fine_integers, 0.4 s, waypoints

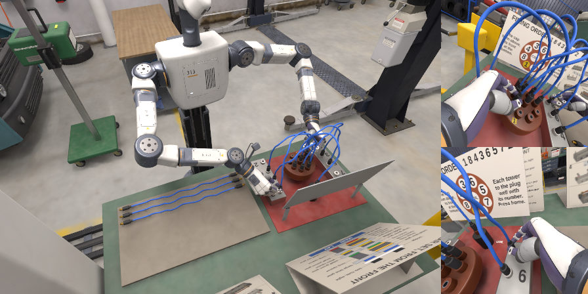R 607 114 83, 18 76 -63, 98 -21 3, 1, tips 17 36 124, 16 59 125, 6 45 63, -10 43 56, -22 42 50. L 526 311 123, 35 -81 -46, -92 -38 -2, 1, tips 18 -37 124, 17 -60 126, 7 -45 63, -10 -43 56, -22 -42 51. Base. Camera 1010 -290 902, -63 26 -73, 41 91 -4
60713,11420,8298,-18914,-15439,-9342,99,1710,3618,12365,1590,5932,12538,645,4502,6277,-1039,4316,5562,-2185,4172,5047,52570,31084,12348,18973,-12913,11672,112,1799,-3657,12399,1702,-5993,12637,684,-4543,6296,-1014,-4329,5582,-2193,-4155,5075,0,0,0

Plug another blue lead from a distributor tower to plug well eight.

60686,11626,7447,-18924,-15367,-9027,84,2003,7385,10269,2390,2022,10233,642,4502,6290,-1062,4348,5541,-2081,3990,5197,52560,31025,11132,19068,-12839,11313,0,2067,-7524,10212,2441,-1784,10040,681,-4541,6305,-1063,-4375,5524,-2116,-4056,5137,-2,4,0
